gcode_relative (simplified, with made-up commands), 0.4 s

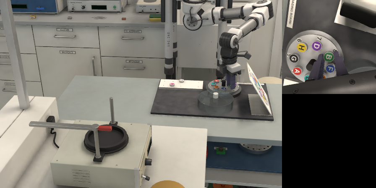R 647 193 61, -7 11 -99, 87 49 0, 24. Camera 2354 97 909, -87 -17 -47, -17 98 -4

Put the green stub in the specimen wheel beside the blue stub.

G91 G1 X-0.3 Y0.6 Z-9.0 A0.0 B0.0 C0.0 S0.0
